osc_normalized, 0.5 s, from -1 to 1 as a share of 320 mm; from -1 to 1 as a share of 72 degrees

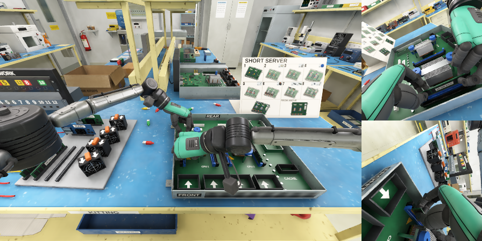R 452 -12 50, 49 3 -87, -1 100 3, 0, tips 14 41 124, 24 55 125, 5 55 125, -10 41 56, -22 42 51. L 556 -11 55, -25 -15 -96, -5 99 -14, 0, tips 15 -40 124, 24 -53 126, 6 -54 125, -10 -43 56, -22 -42 51. Base. Camera 158 0 432, 79 0 -61, 0 -100 0

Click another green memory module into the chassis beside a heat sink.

[-0.001, 0.001, -0.010, 0.000, 0.000, 0.000, 0.99, 0.000, 0.000, 0.000, 0.000, 0.000, 0.000, 0.000, 0.000, 0.000, 0.001, 0.005, -0.002, 0.000, 0.000, 0.000, 0.002, -0.002, -0.014, 0.000, 0.000, 0.000, 1.00, 0.000, 0.000, 0.000, 0.000, 0.000, 0.000, 0.000, 0.000, 0.000, 0.000, 0.000, 0.000, 0.000, 0.000, 0.000, 0.000, 0.000, 0.000]
